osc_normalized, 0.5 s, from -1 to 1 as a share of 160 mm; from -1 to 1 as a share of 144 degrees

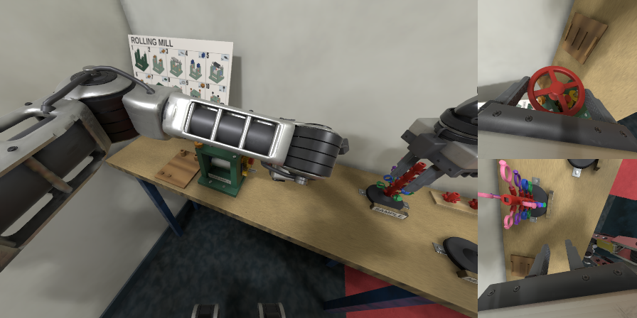R 338 -370 1012, 0 0 -100, -100 0 0, 31. L 434 -103 1015, 76 -4 -65, -64 14 -76, 103. Base. Camera 122 -1 1288, 72 -1 -70, -1 -100 0

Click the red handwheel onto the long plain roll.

[0.000, 0.000, 0.000, 0.000, 0.000, 0.000, 0.44, -0.002, 0.024, -0.564, 0.105, -0.012, 0.045, -0.64, 0.000, 0.000, 0.000]
